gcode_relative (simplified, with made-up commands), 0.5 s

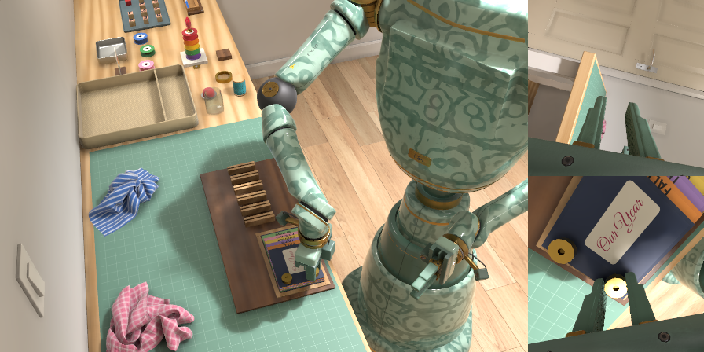R 446 -59 45, -1 0 -100, -94 -34 1, 24. L 344 153 70, 99 1 -10, 10 0 99, 24. Base. Camera 1044 448 1125, -48 -53 -70, -70 71 -5

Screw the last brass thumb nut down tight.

T1 G91 G1 X-1.0 Y0.1 Z0.5 A0.2 B-0.2 C6.3 S33.6
